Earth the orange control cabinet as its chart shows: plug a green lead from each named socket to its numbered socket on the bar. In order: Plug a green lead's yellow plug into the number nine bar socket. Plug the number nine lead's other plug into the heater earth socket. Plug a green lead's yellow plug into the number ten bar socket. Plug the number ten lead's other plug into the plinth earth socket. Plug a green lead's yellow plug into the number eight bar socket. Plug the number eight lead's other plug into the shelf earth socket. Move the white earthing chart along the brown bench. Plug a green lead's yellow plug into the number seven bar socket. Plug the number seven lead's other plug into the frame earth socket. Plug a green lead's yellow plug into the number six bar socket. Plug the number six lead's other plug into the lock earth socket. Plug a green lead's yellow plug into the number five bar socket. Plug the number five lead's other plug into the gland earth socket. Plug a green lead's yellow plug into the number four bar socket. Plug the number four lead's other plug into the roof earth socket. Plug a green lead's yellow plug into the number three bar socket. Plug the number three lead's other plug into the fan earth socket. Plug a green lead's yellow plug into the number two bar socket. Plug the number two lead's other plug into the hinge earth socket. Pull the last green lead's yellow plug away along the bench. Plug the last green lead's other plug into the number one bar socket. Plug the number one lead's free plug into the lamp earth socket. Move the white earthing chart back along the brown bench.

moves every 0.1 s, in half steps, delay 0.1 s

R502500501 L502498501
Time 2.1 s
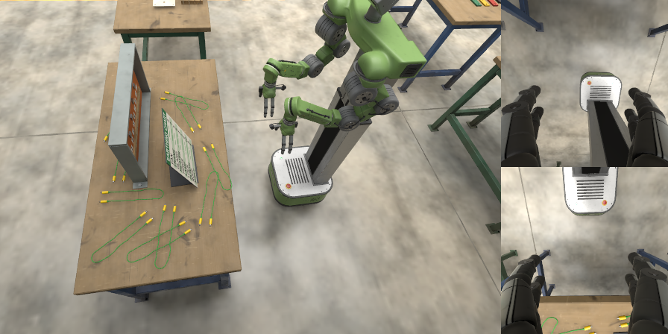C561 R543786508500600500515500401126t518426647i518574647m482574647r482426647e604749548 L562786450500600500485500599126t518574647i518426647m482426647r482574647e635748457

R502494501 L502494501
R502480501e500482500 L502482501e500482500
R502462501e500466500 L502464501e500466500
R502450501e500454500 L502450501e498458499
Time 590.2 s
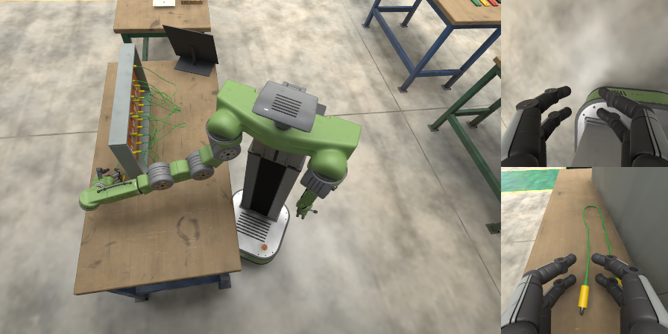C561 R348815410496558581600499505022t518481647i518518647m482524648r482478647e423763381 L620930408521596521464527411040t518528647i518472647m482472647r482528647e605793393

R500500500m500495499r500501500
Rm500495499r500502500
Rm500496499r500502500
Rm500492499r500500499
Rm500483494r500499500
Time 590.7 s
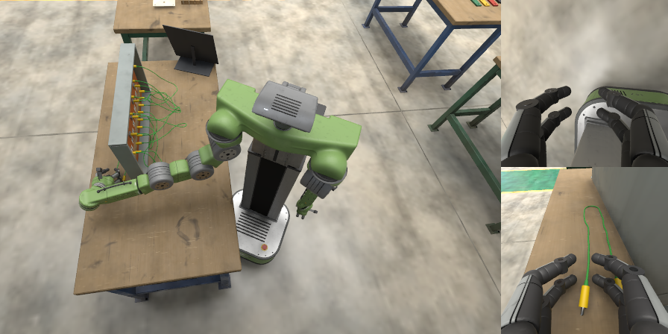C561 R348816410496558581600499505022t518481647i518518647m482518647r482480647e423763381 L620929408521596521464527411040t518528647i518472647m482472647r482528647e605793393

Rm500483493r500513498
Rm500484492r500517494
Rm500487492
Rm500485491r500510495
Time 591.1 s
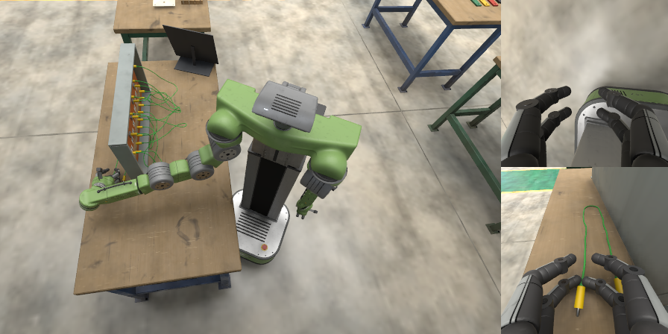C561 R348816410496558581600499505021t518481647i518518647m482502640r482487645e423763381 L620929408521596521464527411040t518528647i518472647m482472647r482528647e605793393

Rm500485490
hold
Rm500486490
Rm500486490
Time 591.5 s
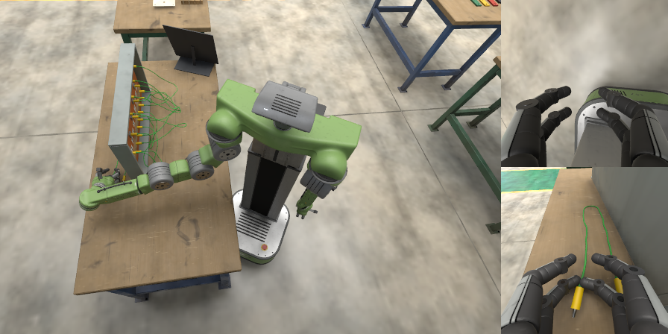C561 R348816410496558581600499505021t518481646i518518647m482500639r482486645e423763381 L620929408521596521464527411040t518528647i518472647m482472647r482528647e605793393

hold
hold
Rt500495500i500505500m500529509r500489502
Rt500494500i500507500m500536509r500485502
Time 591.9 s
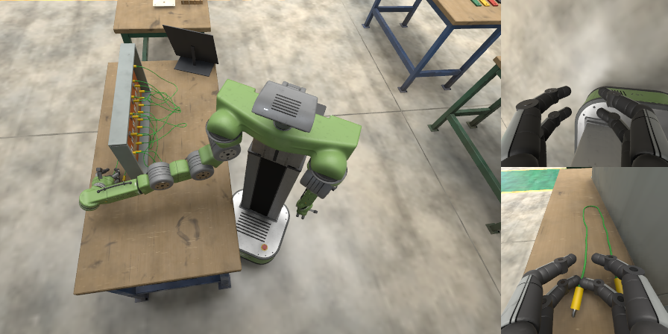C561 R348816410496558581600499505024t518480647i518520647m482502639r482486645e423763381 L620929408521596521464527411040t518528647i518472647m482472647r482528647e605793393

Rm500539509r500484502
Ri500503500m500511502r500493501
Rm500496499
Rm500490499
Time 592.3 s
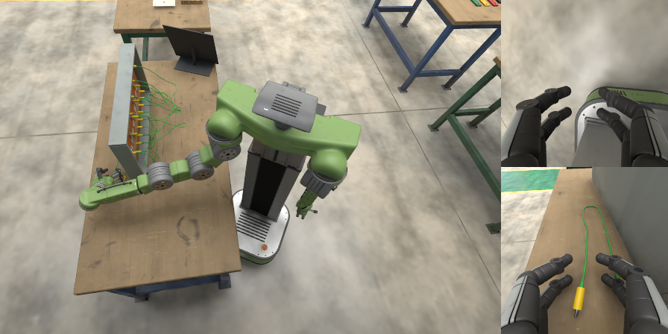C561 R348816410496558581600499505034t518475646i518525647m482530647r482472647e423763381 L620930408521596521464527411040t518528647i518472647m482472647r482528647e605793393

R502494499m500491499r500501500
R502484499m500496499r500502500
R504472500m500499500r500502500e510504502 Le499500498
R506462500
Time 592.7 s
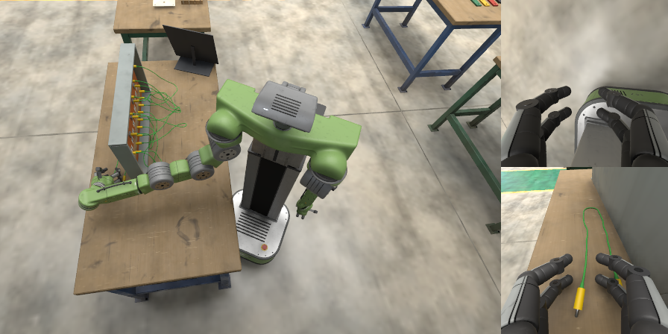C561 R348813410496559581600500505034t518475646i518525647m482524646r482474647e424763381 L620929408521596521464527411040t518528647i518472647m482472647r482528647e605793393

R507462501r500501500
R507464501
R507476501
hold
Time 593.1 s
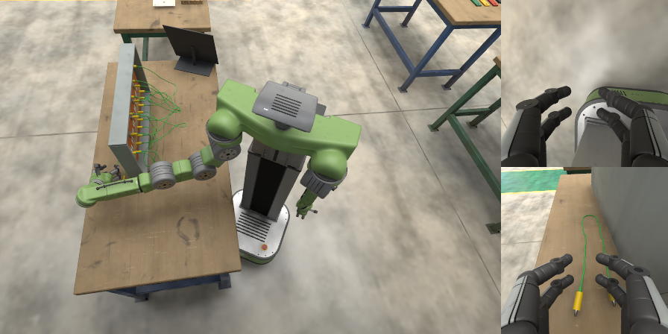C561 R349806411496559581600500505034t518475646i518525647m482525647r482475647e425762382 L620929408521596521464527411040t518528647i518472647m482472647r482528647e605793393

hold
hold
hold
R498508496501504502500t500505500i500495500m500494500r500505500
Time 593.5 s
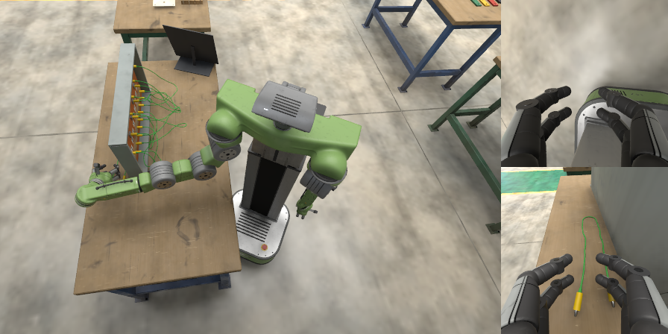C561 R349806411496558581600499505034t518475646i518525647m482525647r482475647e425761381 L620929408521596521464527411040t518528647i518472647m482472647r482528647e605793393

R492518492501506502500
R490524491500508500500t500505500i500495500r500505500
R492530490498506501500t500507498i500489497m500489497r500511497
R493528494498504501500t500501500i500498500m500499500r500502500
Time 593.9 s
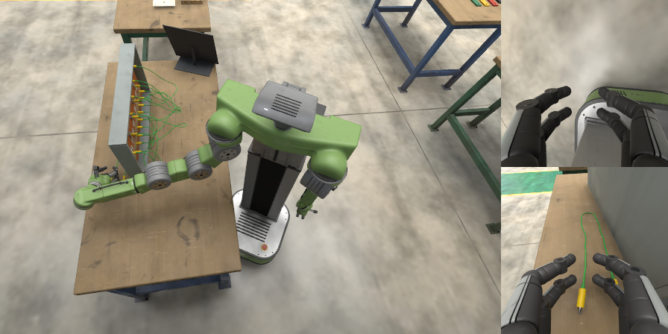C561 R347811409500558581600500500020t518482646i518518646m482517646r482482646e420759380 L620929408521596521464527411040t518528647i518472647m482472647r482528647e605793393

R498526496
R499516498i500504501
R502512499499500503500
Rm500501500
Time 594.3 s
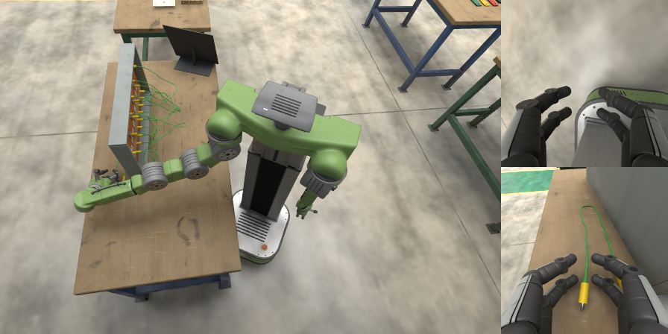C561 R347815408501559581600500499021t518481646i518519647m482518647r482482647e418760379 L620929408521596521464527411040t518528647i518472647m482472647r482528647e605793392

R502500499500500500500
Rm500501500
hold
Rm500493500r500509500
